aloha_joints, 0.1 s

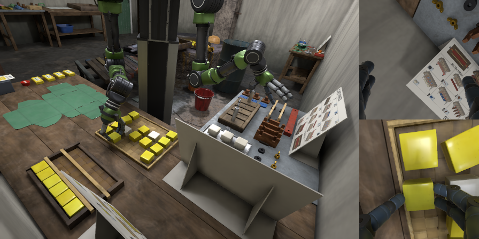R joints -17 -14 115 -33 -78 -124, 413 -182 45, 0 0 -100, -77 63 0, 41, tips 0 -30 145, 12 29 146, -12 29 147. L joints 36 1 134 -32 -110 -43, 416 548 287, 61 56 -56, -77 25 -59, 126, tips 0 75 145, 12 -74 147, -12 -74 147. Torso joints 650. Base. Camera 1061 21 622, -80 12 -58, 7 99 11
[0.628, 0.018, 2.344, -0.554, -1.923, -0.742, 1.00, 0.000, 0.075, 0.145, 0.012, -0.074, 0.147, -0.012, -0.074, 0.147, -0.290, -0.244, 2.012, -0.573, -1.364, -2.162, 0.33, 0.000, -0.030, 0.145, 0.012, 0.029, 0.146, -0.012, 0.029, 0.147, 0.650, 0.000, 0.000, 0.000]

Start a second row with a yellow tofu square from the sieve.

[0.629, 0.018, 2.344, -0.554, -1.923, -0.742, 1.00, 0.000, 0.075, 0.145, 0.012, -0.074, 0.147, -0.012, -0.074, 0.147, -0.270, -0.228, 2.081, -0.557, -1.425, -2.225, 0.21, 0.000, -0.023, 0.144, 0.012, 0.024, 0.145, -0.012, 0.024, 0.146, 0.650, 0.000, 0.000, 0.000]
